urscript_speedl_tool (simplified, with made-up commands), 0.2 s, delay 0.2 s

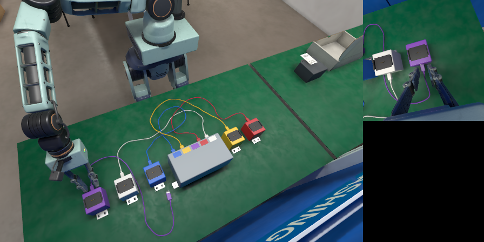R -290 702 146, 16 93 -33, -90 0 -43, 27. Base. Camera 764, 4 86 51, 100 -5 0

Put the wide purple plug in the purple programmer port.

speedl(in_tool([-0.024, -0.002, -0.085, 0.00, 0.00, 0.00]), a=5)
rq_move(205)
set_base([0.000, 0.000, 0.00])
